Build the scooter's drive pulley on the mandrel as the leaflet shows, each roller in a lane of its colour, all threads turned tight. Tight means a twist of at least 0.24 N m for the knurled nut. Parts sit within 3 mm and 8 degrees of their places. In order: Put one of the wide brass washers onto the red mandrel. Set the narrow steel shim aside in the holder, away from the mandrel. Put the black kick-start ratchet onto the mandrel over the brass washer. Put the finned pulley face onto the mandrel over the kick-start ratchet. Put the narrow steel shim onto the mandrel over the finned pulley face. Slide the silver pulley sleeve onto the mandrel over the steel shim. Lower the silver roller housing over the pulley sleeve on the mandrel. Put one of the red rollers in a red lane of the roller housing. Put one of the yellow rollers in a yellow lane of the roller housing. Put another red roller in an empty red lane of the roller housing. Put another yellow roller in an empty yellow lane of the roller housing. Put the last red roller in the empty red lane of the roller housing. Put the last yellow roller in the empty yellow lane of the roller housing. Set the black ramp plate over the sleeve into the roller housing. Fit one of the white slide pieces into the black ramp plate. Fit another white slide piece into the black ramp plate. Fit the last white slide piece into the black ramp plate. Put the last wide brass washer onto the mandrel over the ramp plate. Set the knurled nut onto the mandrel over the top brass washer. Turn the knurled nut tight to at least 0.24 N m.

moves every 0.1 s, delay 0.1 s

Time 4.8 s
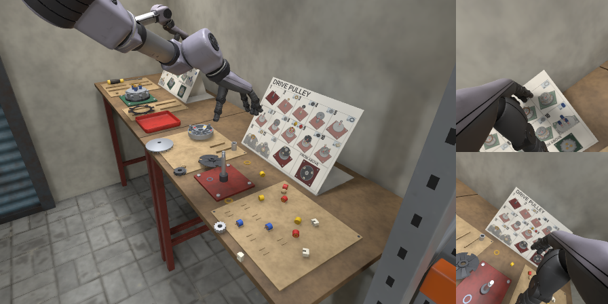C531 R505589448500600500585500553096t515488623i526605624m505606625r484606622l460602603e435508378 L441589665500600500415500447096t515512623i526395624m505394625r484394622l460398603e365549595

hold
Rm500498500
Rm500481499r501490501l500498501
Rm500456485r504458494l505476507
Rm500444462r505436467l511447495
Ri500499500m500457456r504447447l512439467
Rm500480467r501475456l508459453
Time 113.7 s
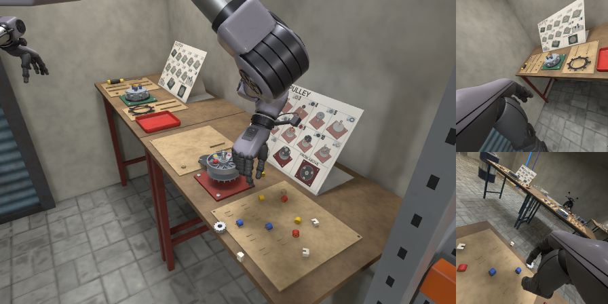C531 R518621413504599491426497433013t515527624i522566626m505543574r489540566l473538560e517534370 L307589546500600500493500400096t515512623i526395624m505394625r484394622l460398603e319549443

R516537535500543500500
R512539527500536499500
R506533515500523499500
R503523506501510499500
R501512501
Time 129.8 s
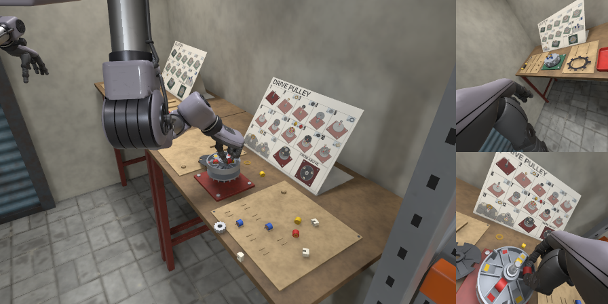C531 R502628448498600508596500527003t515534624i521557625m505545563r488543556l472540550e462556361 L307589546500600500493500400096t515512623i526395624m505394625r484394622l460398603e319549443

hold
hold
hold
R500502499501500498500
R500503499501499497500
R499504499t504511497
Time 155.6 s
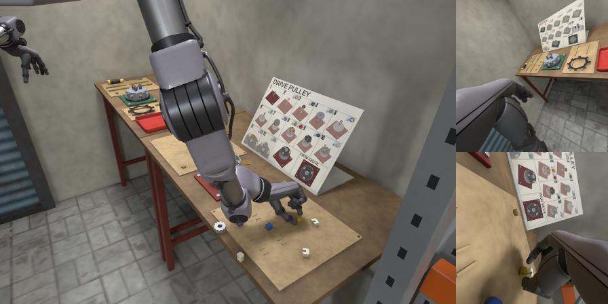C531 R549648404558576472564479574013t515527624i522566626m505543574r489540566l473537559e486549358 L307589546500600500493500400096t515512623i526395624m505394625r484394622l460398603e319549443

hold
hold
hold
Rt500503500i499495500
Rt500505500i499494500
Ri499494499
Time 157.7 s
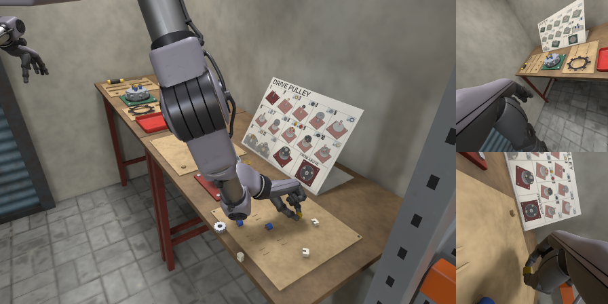C531 R548644404558577472564479574002t514534624i521557625m505543566r489540559l473538553e487546354 L307589546500600500493500400096t515512623i526395624m505394625r484394622l460398603e319549443

hold
Rm500501498r500501499l500501499
hold
R500496500
R500489500
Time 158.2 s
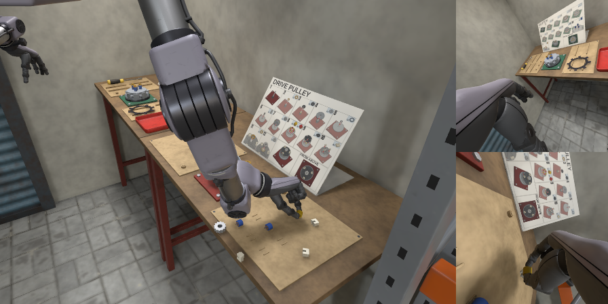C531 R548642404558577472564479574002t514534624i521557625m505544563r488542556l472539551e487546353 L307589546500600500493500400096t515512623i526395624m505394625r484394622l460398603e319549443

R495482504500503501500
R487476512501507503500
R476475522504517506500
R468478529508530510500
R462484534512540513500
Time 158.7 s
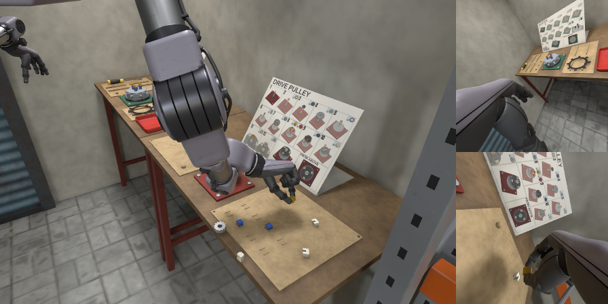C531 R540632411543583465581481555002t514534624i521557625m505544563r488542556l472539551e483546351 L307589546500600500493500400096t515512623i526395624m505394625r484394622l460398603e319549443

R460487535515544513500
R459489534517545511500
R459491532518544507500
R458493532520546504500
R458494532520546501500
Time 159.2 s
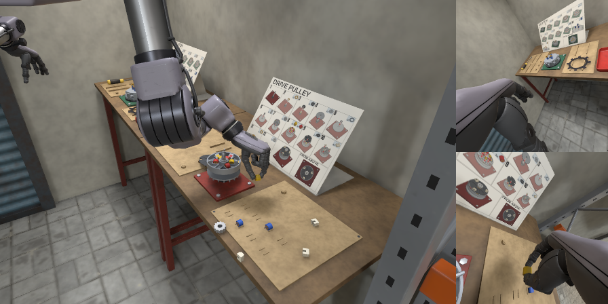C531 R517627429503597477597491478002t514534624i521557625m505544563r488542556l472539551e472557369 L307589546500600500493500400096t515512623i526395624m505394625r484394622l460398603e319549443

R456495532520545498500
R455496532519543495500
R456498531515537495500
R463499528509523496500
R474504520504511497500
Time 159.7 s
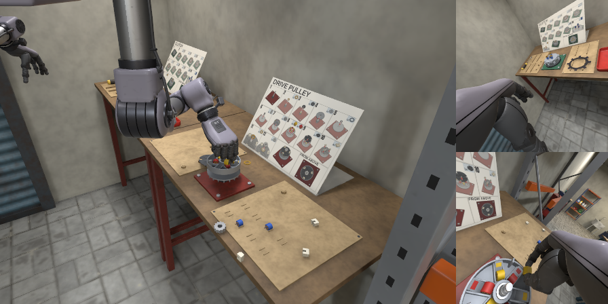C531 R496625446504600505562501422002t514534624i521557625m505544563r488542556l472539551e456562387 L307589546500600500493500400096t515512623i526395624m505394625r484394622l460398603e319549443

R488512509
R498513501500501500500t504510497r500501499l500501499
hold
hold
hold
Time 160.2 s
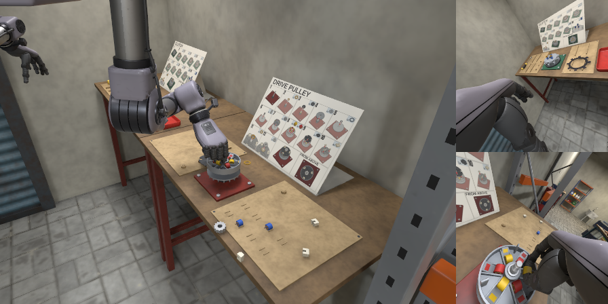C531 R493629448506600506559501420002t515534624i521557625m505544563r488543555l472540551e453563390 L307589546500600500493500400096t515512623i526395624m505394625r484394622l460398603e319549443

hold
R500501499501496500500
R500502498501493501500
R500503498
R500504499500498500500
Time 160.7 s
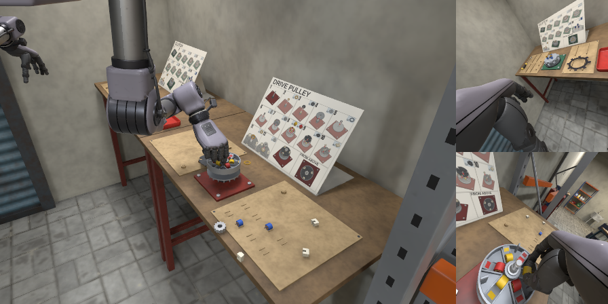C531 R493629448504600507564503423002t515534624i521557625m505544563r488543555l472540550e452562388 L307589546500600500493500400096t515512623i526395624m505394625r484394622l460398603e319549443

R500504500
R499504500
R500503500500499500500
R501502500500498500500t501508498i499493498
R501501499500498500500t501503499i500498499
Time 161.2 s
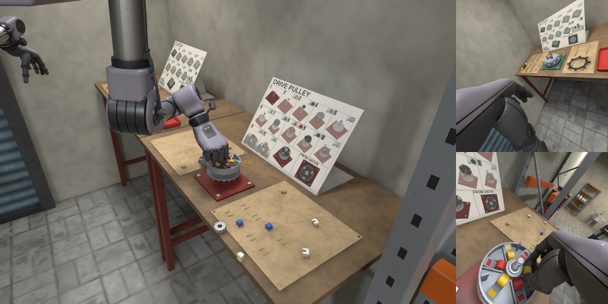C531 R493631448505600507566502424003t515534624i521557625m505544563r488543555l472540550e452562388 L307589546500600500493500400096t515512623i526395624m505394625r484394622l460398603e319549443

Rt500499500i500500499
R500500500i500501500
Rt500499500
Rt500499500i500501500
Rt500498500i500502500
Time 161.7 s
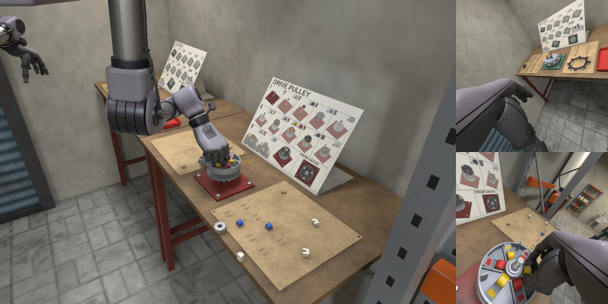C531 R493631448505600507566502425005t515532624i521559625m505544563r488543555l472540550e452562388 L307589546500600500493500400096t515512623i526395624m505394625r484394622l460398603e319549443

hold
Rm500500501r500499501l500500501
Ri500502500m500499505r500499505l500499504
Rm500500506r500497506l501498506
Rm500500506r500497507l501498506
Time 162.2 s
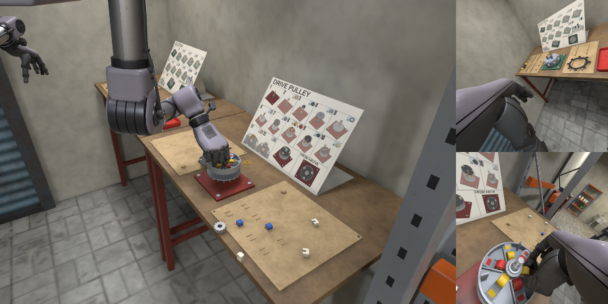C531 R493631448505600507566502425008t515530624i522562625m505544567r488542559l473539554e452562388 L307589546500600500493500400096t515512623i526395624m505394625r484394622l460398603e319549443

Ri500501500m500500506r500499505l500498505
R500499500m500499505r500500504
R500493500l500500502
R500486500m500500502r500500502
R500482500
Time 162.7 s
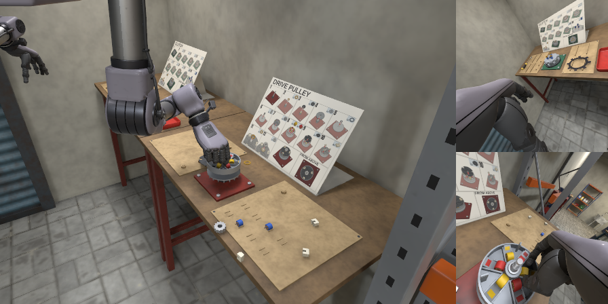C531 R493629448505600507566502425008t515530624i522563625m505543573r489540565l473538559e452562387 L307589546500600500493500400096t515512623i526395624m505394625r484394622l460398603e319549443

R500483500
R500489500
hold
hold
hold
R500500500t500499500i500503501
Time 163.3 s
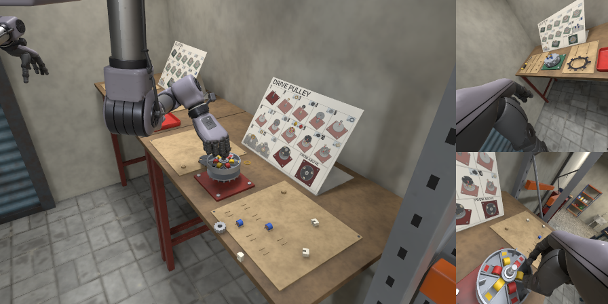C531 R493624447505600507566502425008t515530624i522563625m505544574r489540566l473538559e452562386 L307589546500600500493500400096t515512623i526395624m505394625r484394622l460398603e319549443

Rt500490502i501513503
Rt500475502i503527503
Rt500464500i503534500
Rt501469498i503529497
Rt501479496
hold
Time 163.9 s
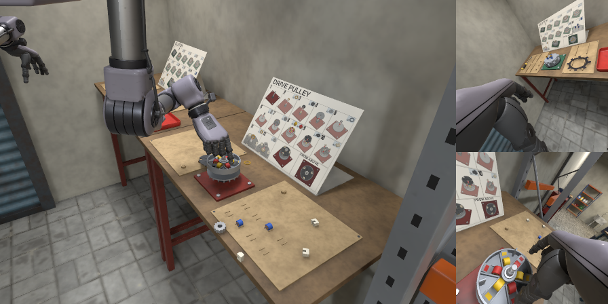C531 R493624447505600507566502425064t515494625i525601626m505544574r489540566l473538559e452562386 L307589546500600500493500400096t515512623i526395624m505394625r484394622l460398603e319549443

hold
hold
hold
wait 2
R500498502t499507502i500499500
R499496504500499500500t500510501i500496500
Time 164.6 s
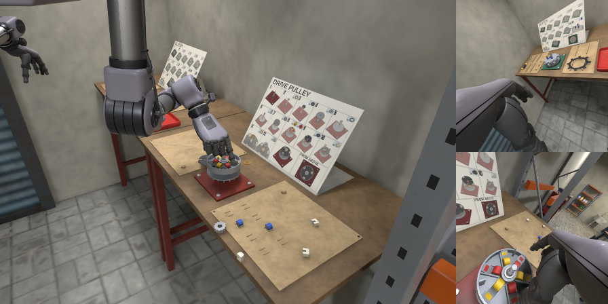C531 R493624447505600507566502425071t516488623i526603625m505544574r489540566l473538559e452562386 L307589546500600500493500400096t515512623i526395624m505394625r484394622l460398603e319549443

R498495510500497501500t499513501i499493500
R497495515500494501500t500512499i499493499
R497496522500487502500t500511494
R496498526500481503500t500511489i499494497
R495502529499476504500t500510486i499493494
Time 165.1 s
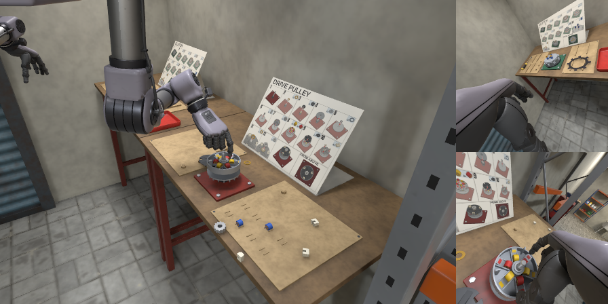C531 R492622456500600507578504438044t515508619i524590625m505544574r489540566l473538559e450562391 L307589546500600500493500400096t515512623i526395624m505394625r484394622l460398603e319549443

R495504531498473504500t500510489i499491489
R495507531498472505500t500510494i499491486
R495509531498473504500t500504498i499490490
R496512529498473504500t500503500i499490495
R495515528498472504500t500502500i500496499
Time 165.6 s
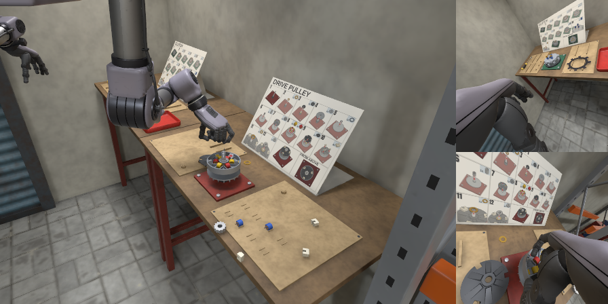C531 R489626472490600501598510480025t515520609i523574610m505544574r489540566l473538559e450562398 L307589546500600500493500400096t515512623i526395624m505394625r484394622l460398603e319549443

R496518526497472503500t500503500i500497500
R496521523497474503500t500502499i500498499
R496524518497479502500t501503499i500496498m500500498r500500498l500500498
R498524512498485502500t500501500i500499500m500500501r500499500l500500501
R499522506500492501500i500498500m500500499r500500499l500499500
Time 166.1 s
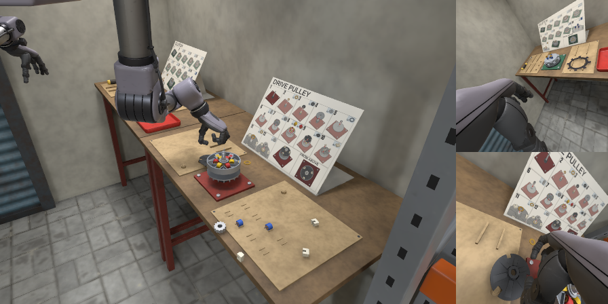C531 R487637482487599490597514520018t516523608i523570609m505544573r489540565l473538558e452562405 L307589546500600500493500400096t515512623i526395624m505394625r484394622l460398603e319549443

R500518502501497500500t500499501i500501501m500500501r500500501l500500501
R500513500t500499500
R500509500500500500500
R500504501
hold
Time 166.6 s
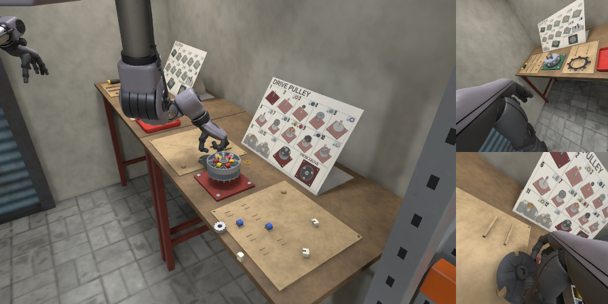C531 R487643483487599490596514523020t516522608i523570610m505544574r489540566l473538559e453562407 L307589546500600500493500400096t515512623i526395624m505394625r484394622l460398603e319549443

hold
R500500499
hold
hold
R500507500
R500514500
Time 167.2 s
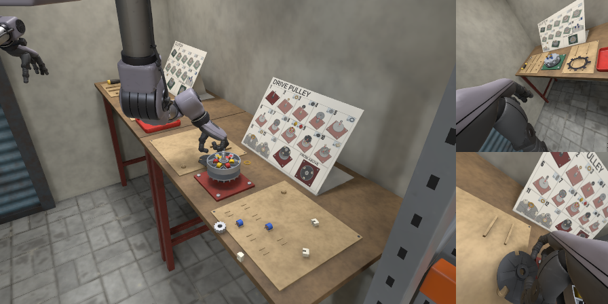C531 R487643483487599490596515523020t516522608i523570610m505544574r489540566l473538559e453562407 L307589546500600500493500400096t515512623i526395624m505394625r484394622l460398603e319549443

R500516500
R500513500
R500510500
R500507500
R500504500
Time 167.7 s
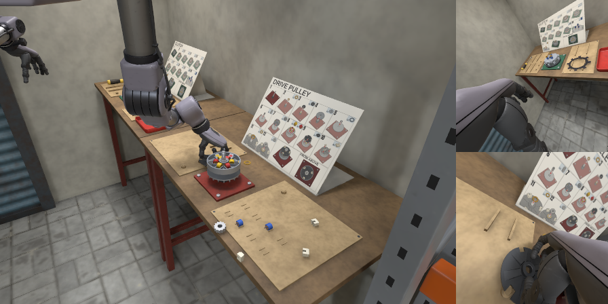C531 R487650483487599490596515523020t516522608i523570610m505544574r489540566l473538559e454562410 L307589546500600500493500400096t515512623i526395624m505394625r484394622l460398603e319549443

hold
hold
Rt500502500i500498500
Rt500505500i500495500
hold
Ri500495500
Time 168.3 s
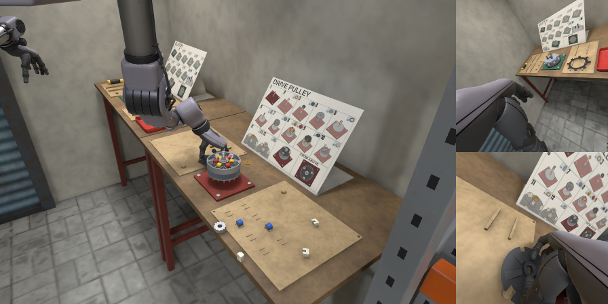C531 R487651483487599490596515523014t516526608i523567610m505544574r489540566l473538559e454562410 L307589546500600500493500400096t515512623i526395624m505394625r484394622l460398603e319549443

Rt500497500i500495500
Ri500495500
Rt500500499i500498499
Rt500503499i500498498m500500498r500500498l500500498
Rt500505499i500497498m500500497r500500497
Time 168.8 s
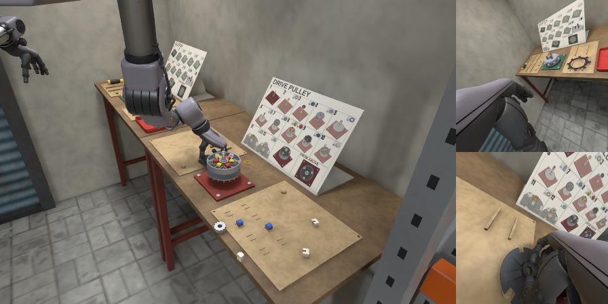C531 R487651483487599490596515523013t516525608i522562609m505544574r489540566l473538559e454562410 L307589546500600500493500400096t515512623i526395624m505394625r484394622l460398603e319549443

Rt500505499l500500497
R501500500i500496499m500500497r500501498
R501499500i500495498r500501498l500501498
R501498500t501505498i500494498m500500497r500501498
R500497500t501507498i499493497r500500498l500501498
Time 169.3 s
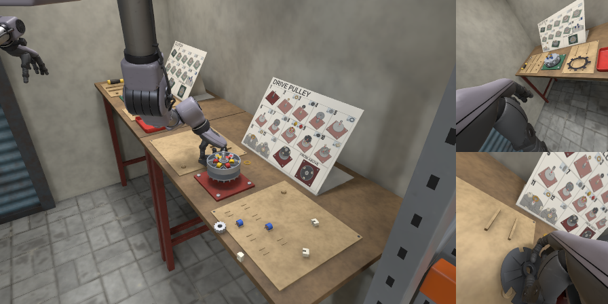C531 R487650483487599490596515523012t515526609i522562609m505544570r489541562l473538556e454562410 L307589546500600500493500400096t515512623i526395624m505394625r484394622l460398603e319549443

R500495500
R500493501t501509497i499491496m500500498r500500498
R500491501
R500489501t502511496i499490495m500501498r500501498l500500499
R500488500t503512495i499489494m500501498r500501498l500501498
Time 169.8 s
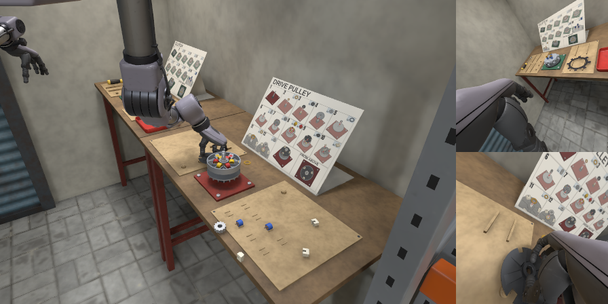C531 R487647483487599490596515523012t514526609i522562610m505544566r488541559l473539554e454562408 L307589546500600500493500400096t515512623i526395624m505394625r484394622l460398603e319549443

R500491500
Rt504513495i499488494m500500498
Rt504514494i499487493r500501499l500500499
hold
R500498501
